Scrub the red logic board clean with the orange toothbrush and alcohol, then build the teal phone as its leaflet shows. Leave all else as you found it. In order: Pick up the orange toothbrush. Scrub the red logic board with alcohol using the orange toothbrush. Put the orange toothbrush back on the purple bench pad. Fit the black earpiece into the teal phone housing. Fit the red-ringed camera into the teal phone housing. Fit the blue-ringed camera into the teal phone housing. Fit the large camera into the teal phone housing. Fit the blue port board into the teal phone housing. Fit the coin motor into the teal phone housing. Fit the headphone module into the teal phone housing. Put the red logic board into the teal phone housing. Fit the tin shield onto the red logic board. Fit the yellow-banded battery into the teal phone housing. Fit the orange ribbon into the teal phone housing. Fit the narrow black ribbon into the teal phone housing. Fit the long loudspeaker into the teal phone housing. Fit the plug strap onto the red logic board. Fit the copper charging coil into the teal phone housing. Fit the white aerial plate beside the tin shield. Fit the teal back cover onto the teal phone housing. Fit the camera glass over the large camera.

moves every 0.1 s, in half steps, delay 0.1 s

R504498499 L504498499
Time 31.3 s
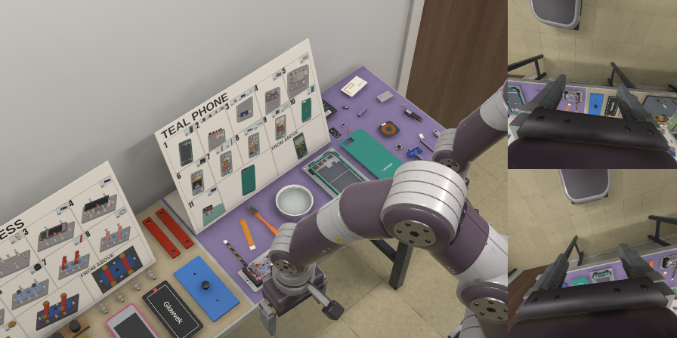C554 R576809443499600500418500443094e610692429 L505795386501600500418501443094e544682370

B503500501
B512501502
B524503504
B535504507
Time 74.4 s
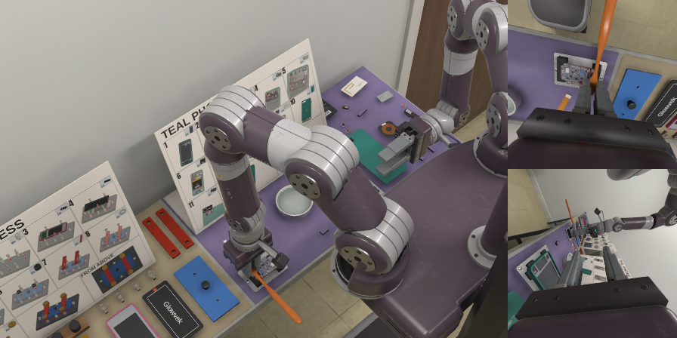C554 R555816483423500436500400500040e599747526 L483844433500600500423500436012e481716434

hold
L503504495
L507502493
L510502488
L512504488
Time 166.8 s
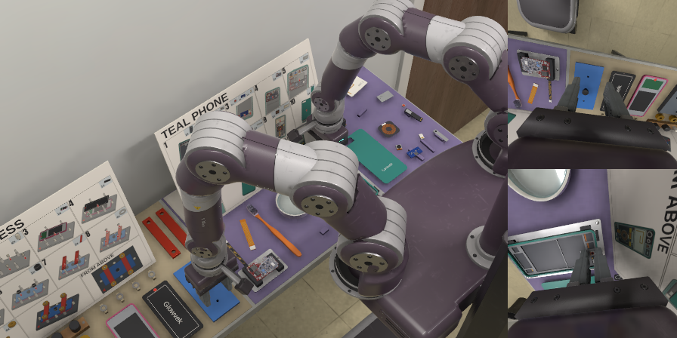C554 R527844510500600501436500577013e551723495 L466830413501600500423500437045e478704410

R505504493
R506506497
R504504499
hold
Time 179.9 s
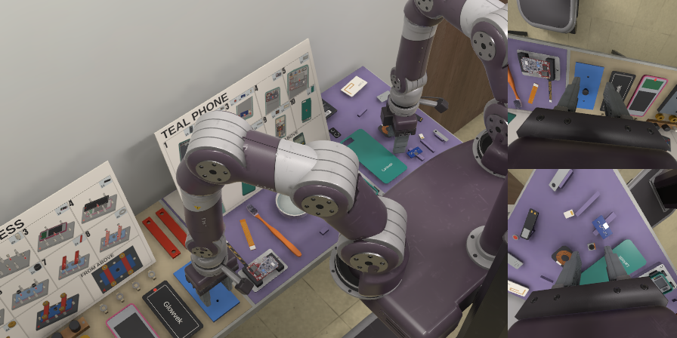C554 R571845521500600500512500401044e577718512 L466830413500600500423500437045e478704410

hold
R506504499500500500478
R508508499
R506514499e504516499
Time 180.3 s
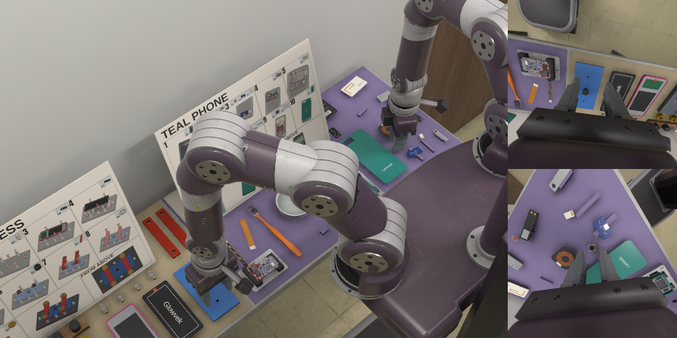C554 R572845522500600500512500401022e577718512 L466830413500600500423500437045e478704410

R504518499500498502500e503520495 Le504502499
R502518500
R500516500
R502510500
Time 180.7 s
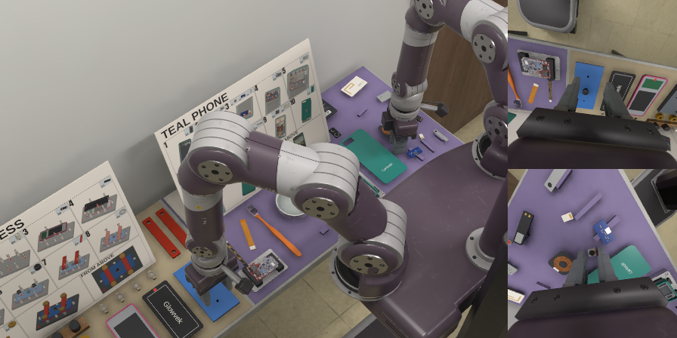C554 R572849522500600500513500401022e578722512 L466830413500600500423500437045e479704410

hold
R502504500
hold
hold
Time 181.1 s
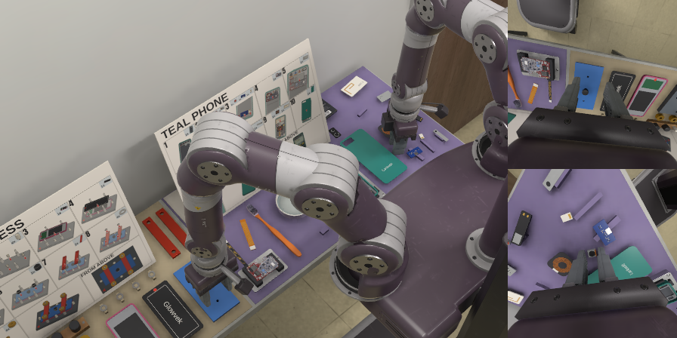C554 R572850522499600500513500401022e578723511 L466830413500600500423500437045e479704410

R502502500
R502502500500500500496
hold
R502502500498500500496
hold
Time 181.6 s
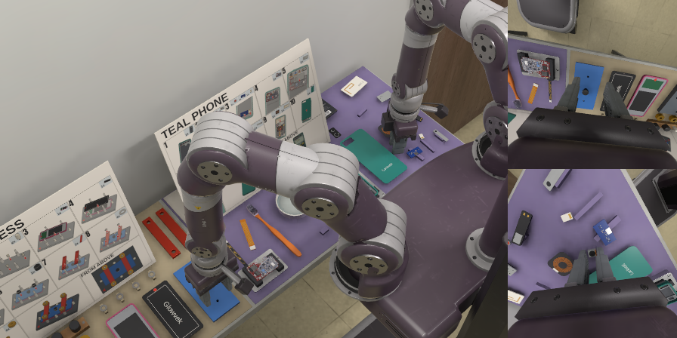C554 R572850522499600501513501401018e578723512 L466830413500600500423500437045e479704410

R502502498500500500496
hold
R502502498500500500496
hold
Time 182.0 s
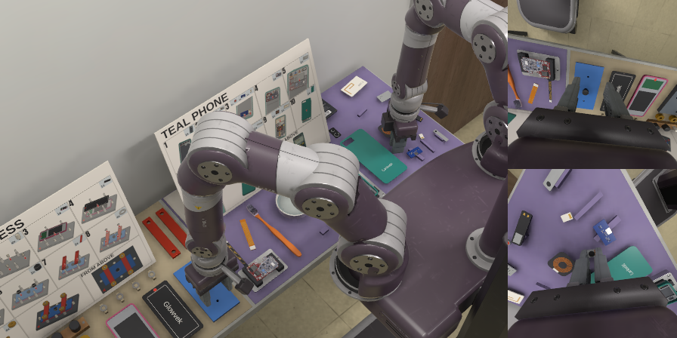C554 R572850522499600501513501401013e578723512 L466830413500600500423500437045e479704410

R502498498
R502482498
R496466499
R467466488500490500500e472468489 Le500502500
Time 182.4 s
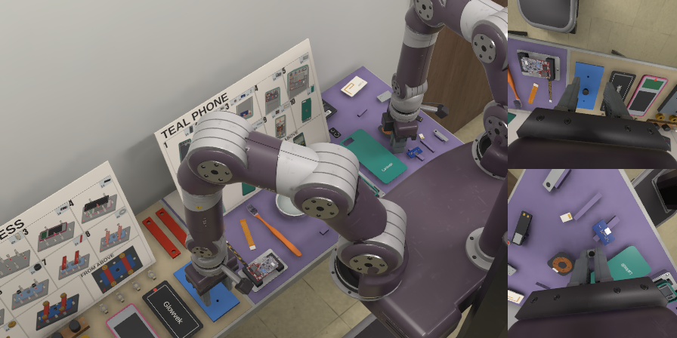C554 R572848521499600500513501401013e578722511 L466830413500600500423500437045e479704410

R433474478500478500500
R413486471498472498500
R405492471498472500500
R405494471500470502500
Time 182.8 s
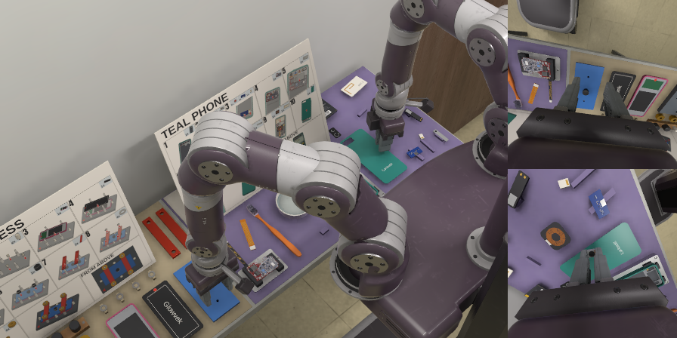C554 R560843517500600500526500403013e569717506 L466830413500600500423500437045e479704410

R405494469500470502500
R405494469498470502500
R405496469498470502500
R407496470498470502500
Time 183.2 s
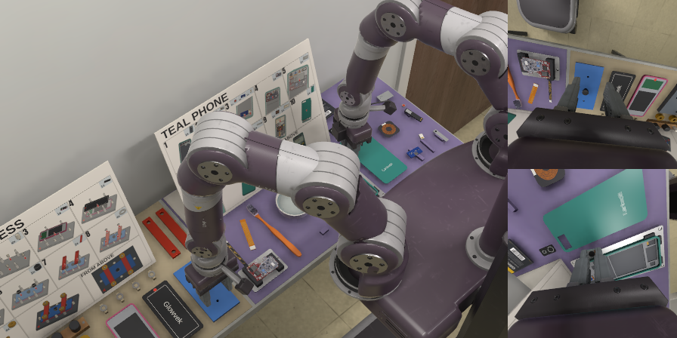C554 R539842511500600500546500411013e557718497 L466830413500600500423500437045e479704410

R411498472500474502500
R435506480500480502500
R463514489498488502500
R487512494
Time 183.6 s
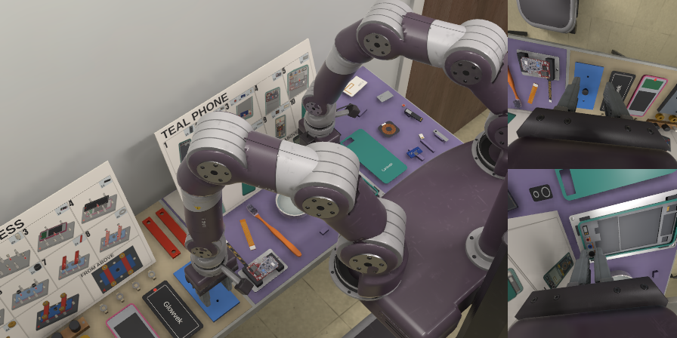C554 R521842505501600500562500422013e549722490 L466830413500600500423500437045e479704410

hold
R502498500
hold
hold
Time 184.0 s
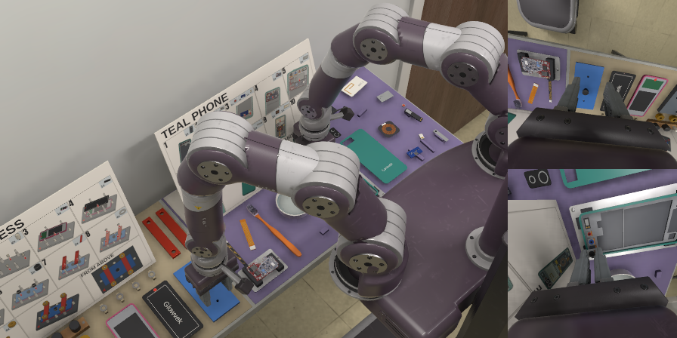C554 R519844504500600499564500423013e548724490 L466830413500600500423500437045e479704410

hold
hold
R506500499
R507502497
R506504497
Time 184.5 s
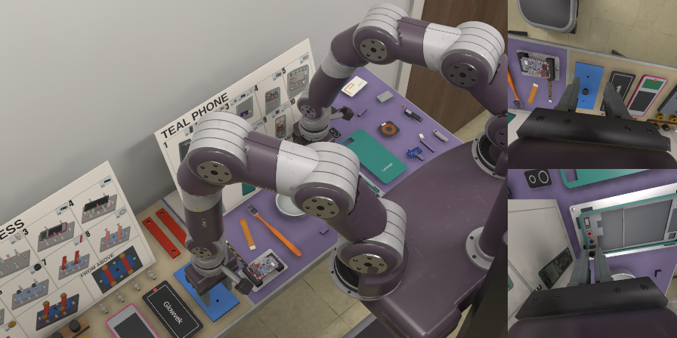C554 R519844504500600500564500423013e548724490 L466830413501600500423500437045e479704410

R504504499
R504502499
hold
R502498500502500502500
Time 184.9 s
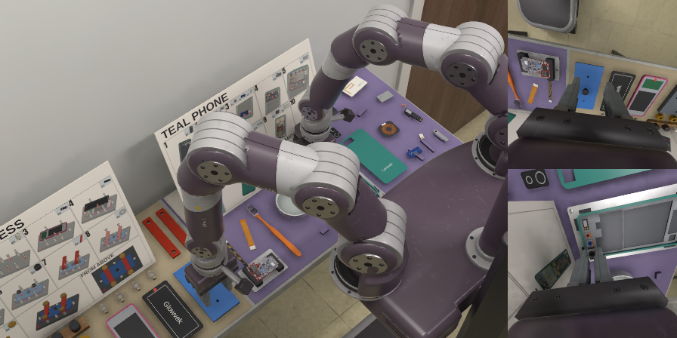C554 R519845504500600500564500423013e548725490 L466830413501600500423500437045e479704410

hold
hold
R502500500500500500510
R502500500500500500505
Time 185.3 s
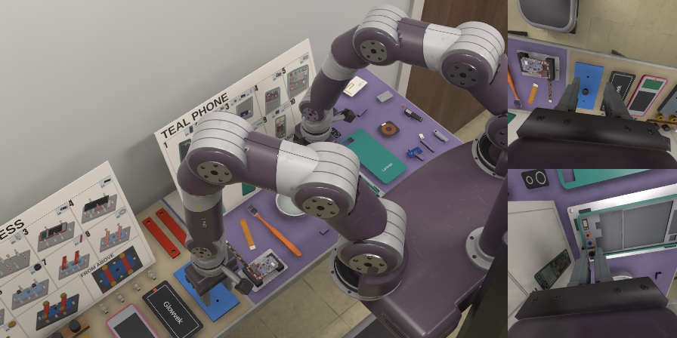C554 R519845504499600501564501423013e548725490 L466830413500600500423500437045e479704410

hold
R504498499
hold
R502494500
R502492500
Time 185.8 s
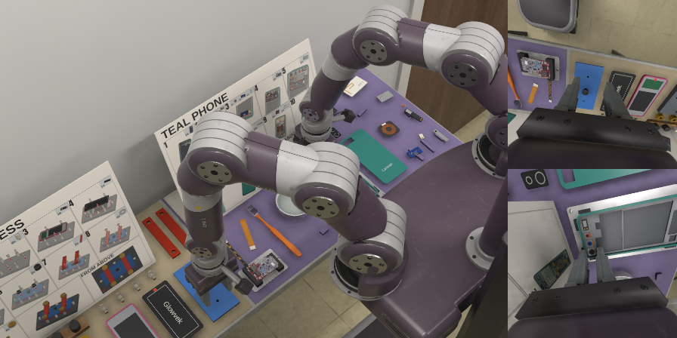C554 R519845504499600501564501423018e548725490 L466830413501600500423500437045e479704410

R504494501
R509496502500500500482
R515498505
R519502505
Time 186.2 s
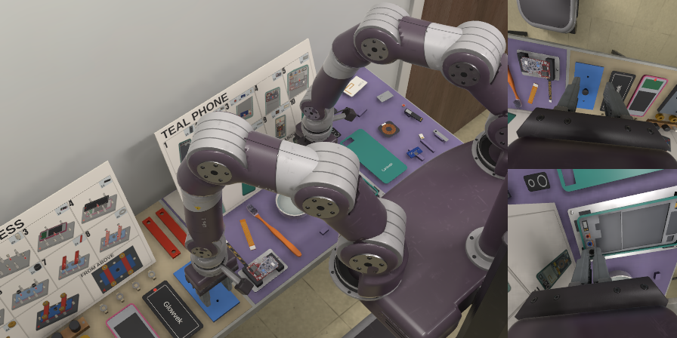C554 R520844504499600501564501423000e548724490 L466830413501600500423501437045e479704410

R513506504
R506506501
R502504500
hold
hold
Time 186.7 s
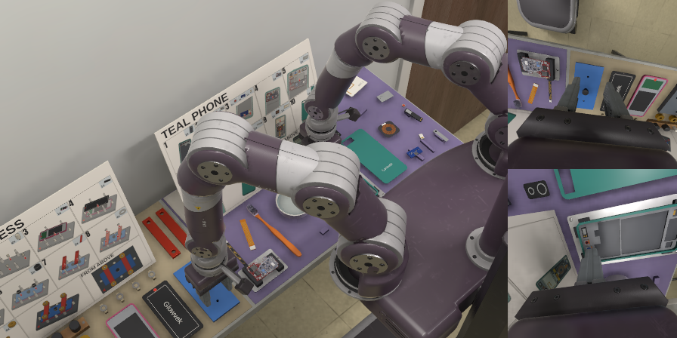C554 R522845505499600501564501423000e549724491 L466830413500600500423500437045e479704410

R502506500
R502510500
R502514500
R502518500
hold
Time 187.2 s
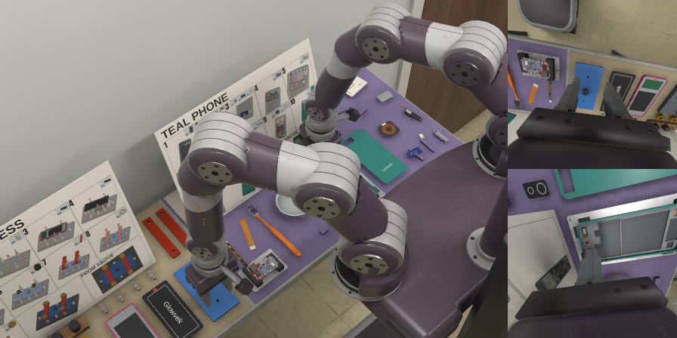C554 R522845505499600501564501423000e549725491 L466830413500600500423500437045e479704410

hold
hold
R508496501
R517478503500506500510
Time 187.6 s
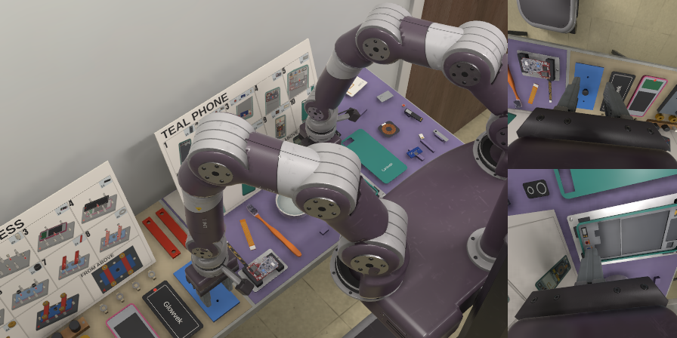C554 R522845505499600501564501423000e549725491 L467830413500600500423500437045e479704410

R547472510500536500500
R580480516500568500510
R599492518500582500500
R604498521500586500510
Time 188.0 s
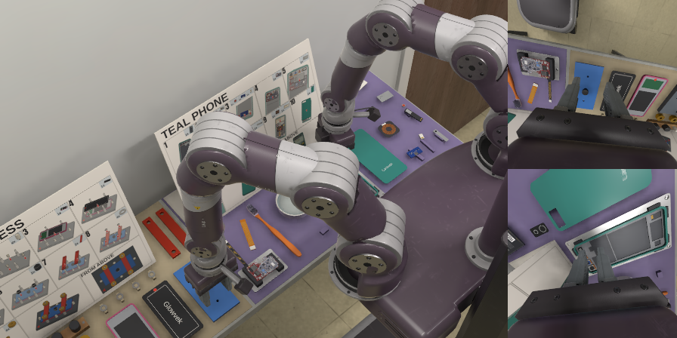C554 R534841508499600501535501406020e554719493 L466830413501600500423501437045e479704410

R604498521500586498500
R604498521500586498510
R604500521500586498500
R606500521500586498509
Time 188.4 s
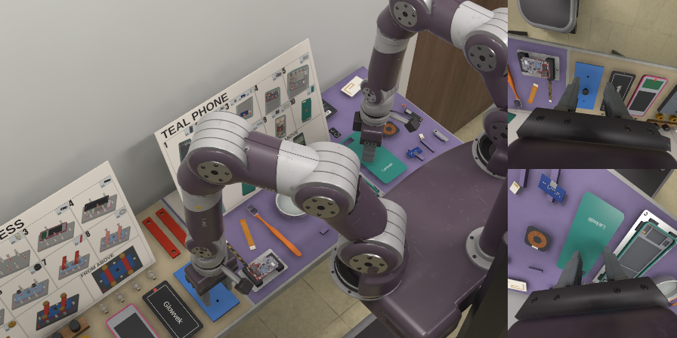C554 R556841513499600501471501404040e565715501 L466830413501600500423501437045e479704410

R603498519500586498500
R597500519500580498503e562498548 Le502500500
R570508515500558500500e543506543
R542518506500534500500
